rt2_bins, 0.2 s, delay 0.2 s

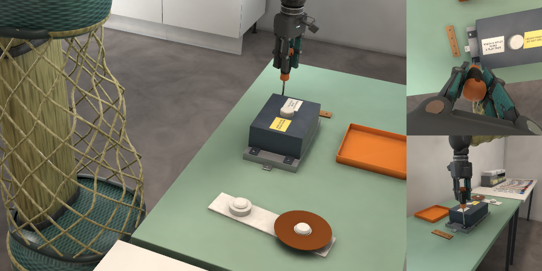R 736 94 1009, 0 1 -100, -43 -90 -1, 31. Camera 1088 -1362 1701, -32 78 -54, 92 40 3

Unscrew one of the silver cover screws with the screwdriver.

0 128 128 128 129 128 205 207
